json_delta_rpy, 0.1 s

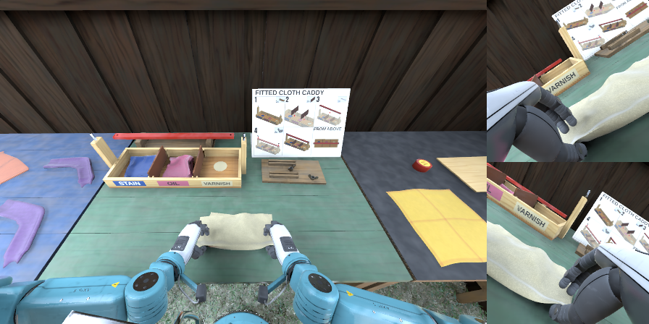R 359 -37 824, 27 25 -93, 94 13 31, 25, tips 15 26 125, 21 67 125, 4 67 125. L 333 159 823, 32 -16 -93, -94 -13 -31, 27, tips 15 -25 124, 21 -67 126, 4 -67 126. Base. Head 8 45. Camera 145 11 1373, 70 10 -71, 14 -99 0

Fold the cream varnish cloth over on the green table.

{"right": {"position": {"x": 0.4, "y": -4.6, "z": 12.1}, "rotation": {"roll": -1.0, "pitch": 3.4, "yaw": 0.4}, "grip": 0.27}, "left": {"position": {"x": 0.9, "y": -3.3, "z": 9.4}, "rotation": {"roll": 0.0, "pitch": 3.0, "yaw": -3.4}, "grip": 0.44, "thumb": {"thumb_x": -0.1, "thumb_y": 2.9, "thumb_z": -0.4}, "index": {"index_x": 0.0, "index_y": -5.9, "index_z": 0.0}, "middle": {"middle_x": 0.0, "middle_y": -5.0, "middle_z": 0.0}}}
